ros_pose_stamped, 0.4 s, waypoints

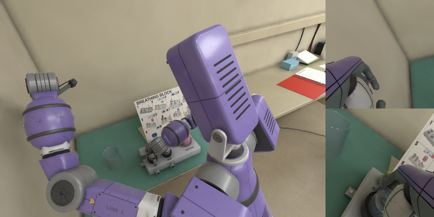R 413 -105 77, -1 0 -100, 85 -52 -1, 53, tips 14 11 125, 24 80 125, 6 80 125, -11 43 55. L 599 176 485, 0 0 -100, -100 1 0, 12, tips 17 -28 106, 17 -66 108, 6 -43 74, -10 -41 66. Base. Camera -41 357 910, 48 -63 -61, -82 -56 -7
right_pose: {position: {x: 0.4126, y: -0.1051, z: 0.0770}, orientation: {x: -0.873, y: -0.488, z: 0.004, w: 0.001}}
right_gripper: {position: 0.0533}
right_thumb: {thumb_x: 0.0139, thumb_y: 0.0114, thumb_z: 0.1246}
right_index: {index_x: 0.0242, index_y: 0.0798, index_z: 0.1253}
right_middle: {middle_x: 0.0062, middle_y: 0.0797, middle_z: 0.1253}
right_ring: {ring_x: -0.0108, ring_y: 0.0428, ring_z: 0.0554}
left_pose: {position: {x: 0.5986, y: 0.1761, z: 0.4846}, orientation: {x: 0.705, y: -0.709, z: 0.003, w: 0.000}}
left_gripper: {position: 0.0123}
left_thumb: {thumb_x: 0.0174, thumb_y: -0.0275, thumb_z: 0.1061}
left_index: {index_x: 0.0172, index_y: -0.0665, index_z: 0.1082}
left_middle: {middle_x: 0.0064, middle_y: -0.0432, middle_z: 0.0741}
left_ring: {ring_x: -0.0100, ring_y: -0.0405, ring_z: 0.0656}
base: {forward: 0.0000, left: 0.0000, turn_left: 0.000}

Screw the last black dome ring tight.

right_pose: {position: {x: 0.4122, y: -0.1049, z: 0.0763}, orientation: {x: -0.771, y: -0.636, z: 0.008, w: 0.000}}
right_gripper: {position: 0.0626}
right_thumb: {thumb_x: 0.0154, thumb_y: 0.0066, thumb_z: 0.1246}
right_index: {index_x: 0.0242, index_y: 0.0864, index_z: 0.1253}
right_middle: {middle_x: 0.0062, middle_y: 0.0851, middle_z: 0.1253}
right_ring: {ring_x: -0.0108, ring_y: 0.0428, ring_z: 0.0564}
left_pose: {position: {x: 0.5983, y: 0.1754, z: 0.4849}, orientation: {x: 0.706, y: -0.709, z: 0.002, w: -0.001}}
left_thumb: {thumb_x: 0.0175, thumb_y: -0.0261, thumb_z: 0.1070}
left_index: {index_x: 0.0177, index_y: -0.0658, index_z: 0.1081}
left_middle: {middle_x: 0.0063, middle_y: -0.0436, middle_z: 0.0734}
left_ring: {ring_x: -0.0100, ring_y: -0.0404, ring_z: 0.0651}
base: {forward: -0.0001, left: 0.0004, turn_left: 0.000}
